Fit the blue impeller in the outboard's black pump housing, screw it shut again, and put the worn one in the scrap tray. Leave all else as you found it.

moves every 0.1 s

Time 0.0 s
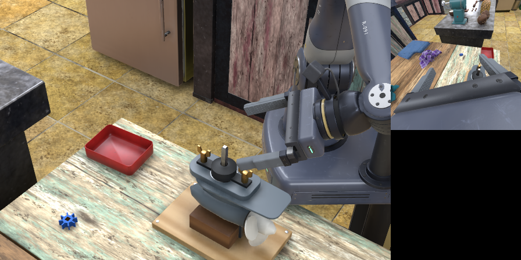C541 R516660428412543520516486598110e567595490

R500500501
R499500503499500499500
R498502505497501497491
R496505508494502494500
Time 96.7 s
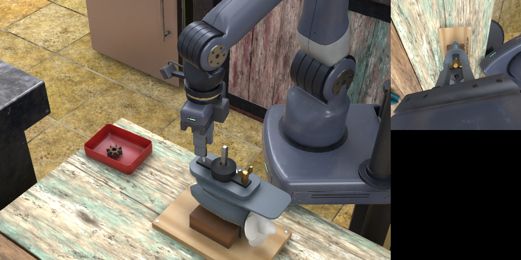C541 R500694458500600500538500592029e558594503

R500500501
R500502502
R500504501
R500505501
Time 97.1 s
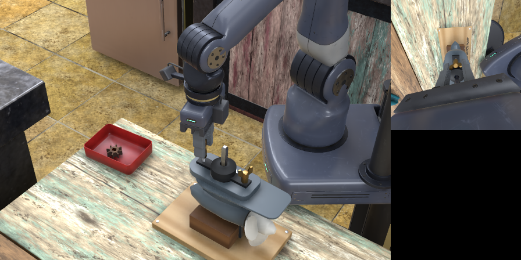C541 R500695458500600500538500592029e558594502

R500505501
R500506501
R500504501
R500502501500504500500
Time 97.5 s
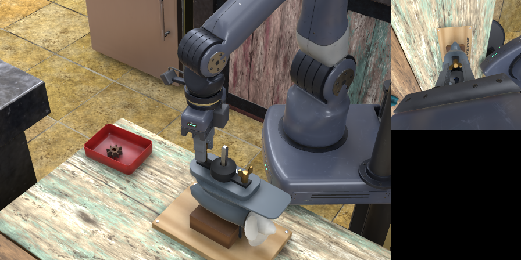C541 R501697458500600500539500592029e557594502

R499500501500523500500
R499501501501544500500
R499501501501554500500
R499501501501554500500
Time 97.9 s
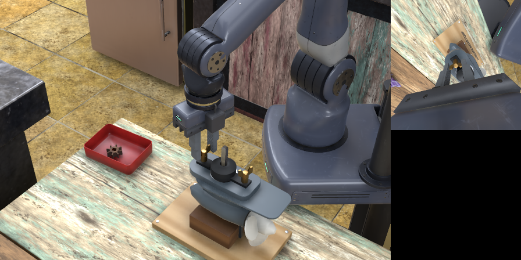C541 R501698458500600499580500559029e557594502

R499501501501549500500
R499501501501542500500
R500500501501525500500
hold
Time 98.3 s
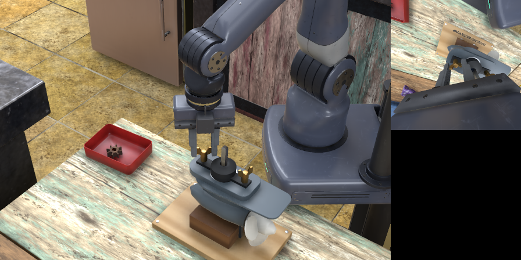C541 R501698458500600499600500505029e557594502

hold
hold
R500500501501501500510
R500500501501501500508
hold
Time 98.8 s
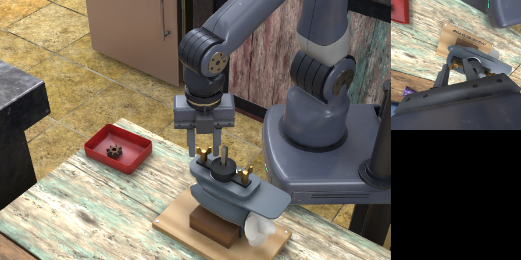C541 R500698458500600500600500504037e557594502

R500500501
R500499504
R499497510
R497496512
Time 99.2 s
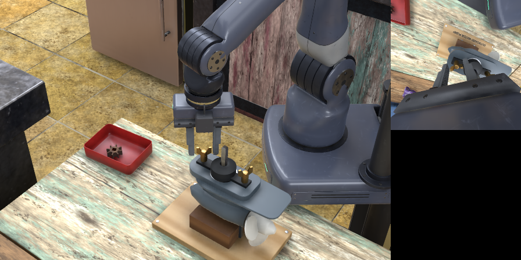C541 R500697459500600500600500504037e558594503

R493496510
R494497501500503500500
R500499490500509500500
R501500484500514500500
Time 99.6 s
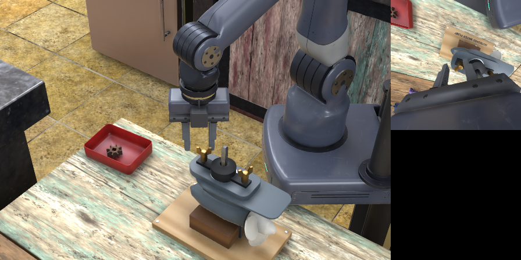C541 R498696461500600500600500500037e557594502

R496500483500515500500
R490500488500515500500
R486499494500516500500
R485499502500516500500
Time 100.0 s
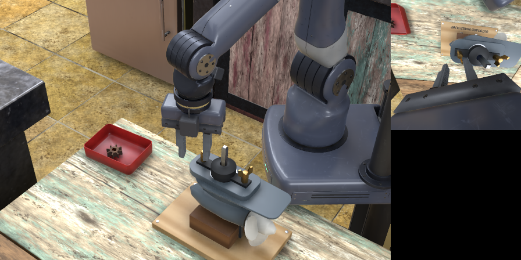C541 R495696455500600500597500475037e553595499

R486500511500515500500
R490500518500515500500
R498500522500515500500
R507500522500515500500
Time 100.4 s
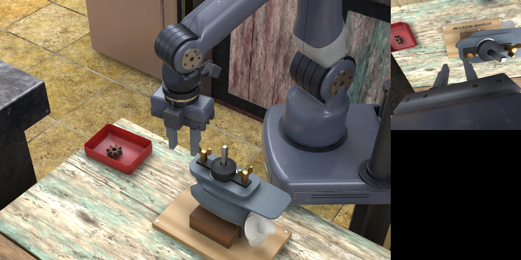C541 R491696460501600500590500456037e552595500

R514499521500515501500
R519499514500515500500
R521500506501515500500
R518500497501515500500
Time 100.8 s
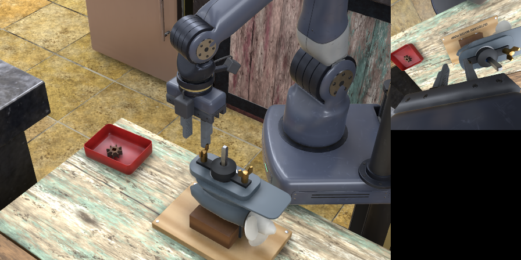C541 R498696466500600500575500434036e559594505

R513500490500515500500
R505500485500515500500
R497500484500516499500
R490500487500515499500
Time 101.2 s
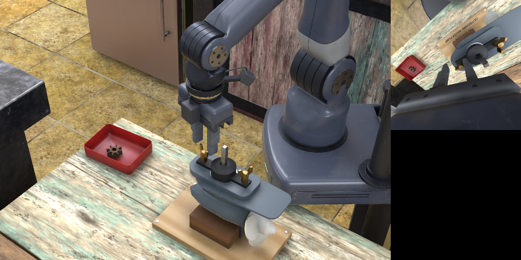C541 R501696461500600500558500418037e558594503

R485500493500515500500
R484500501500515500500
R486500509500515500500
R491499514500516501500
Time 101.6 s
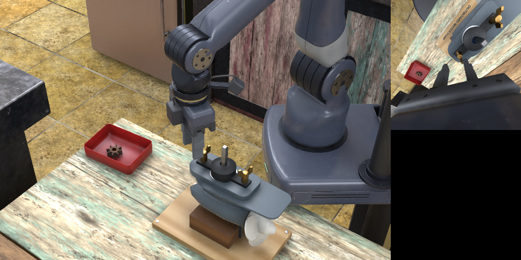C541 R494697460501600500538500407037e554595501

R499499518500516501500
R509499519500515500500
R517500515500515500500
R522500509500515500500
